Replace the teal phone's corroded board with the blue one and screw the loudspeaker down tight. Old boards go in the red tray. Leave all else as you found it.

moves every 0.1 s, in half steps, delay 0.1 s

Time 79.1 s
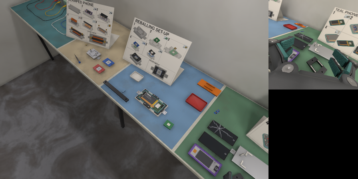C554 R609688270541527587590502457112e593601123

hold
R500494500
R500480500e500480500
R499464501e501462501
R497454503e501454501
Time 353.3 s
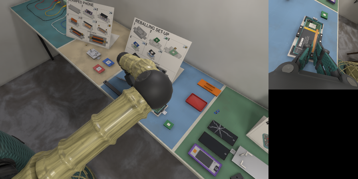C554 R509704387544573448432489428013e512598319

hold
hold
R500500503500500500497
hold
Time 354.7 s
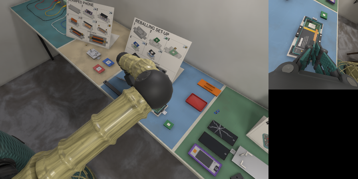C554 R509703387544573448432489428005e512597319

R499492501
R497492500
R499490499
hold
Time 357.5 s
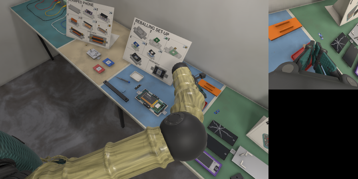C554 R594695378565574482485489402004e528598285

R514504499506486500500
R528512502511472502500
R537518499513466501500
R534522501513468498500
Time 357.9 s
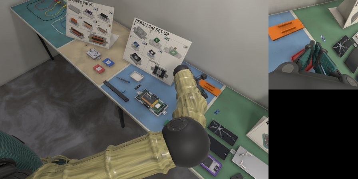C554 R599697378566575494498494400004e531601277

R520524502510478498500
R507524501
R500516500
R499506501501498499500
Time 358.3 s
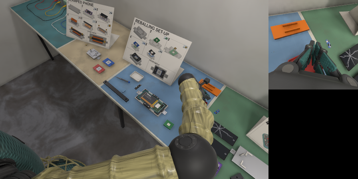C554 R603702379566574506510499401004e532604273

hold
hold
hold
hold
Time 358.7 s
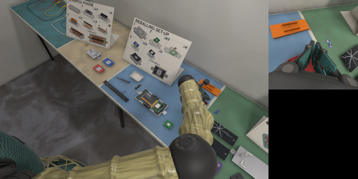C554 R603703378567574507511500401004e533604272

R499500499
R499502499
hold
R499502501
R499502501
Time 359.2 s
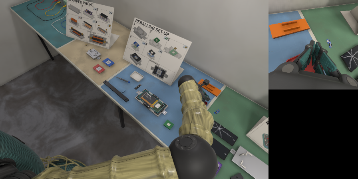C554 R603703378567574507511500401004e533604272

R497504500
hold
R500498500
R500498500
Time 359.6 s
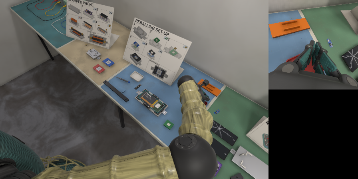C554 R602704378567574507511500401004e533605273

hold
hold
hold
hold
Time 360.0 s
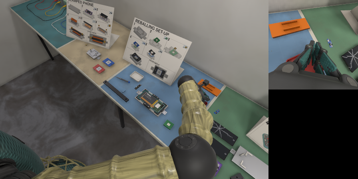C554 R603704378567574507511500401004e533605273

hold
R497498497
R496498496
R493500496
